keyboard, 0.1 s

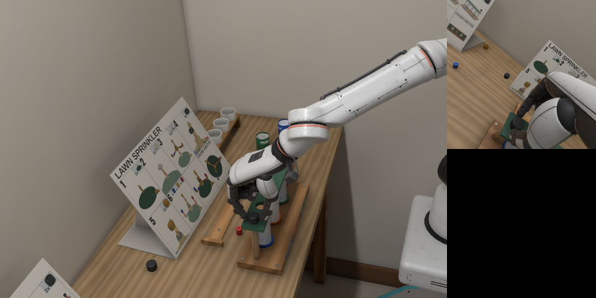R -9 863 957, 0 100 1, -95 0 30, 15, tips 21 41 176, 22 91 178, 10 63 99, -14 59 88, -31 57 79. Base. Camera 1046, -5 57 82, 100 9 0

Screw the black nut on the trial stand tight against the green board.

> x2 thumb -7 3 1 index 6 -3 1
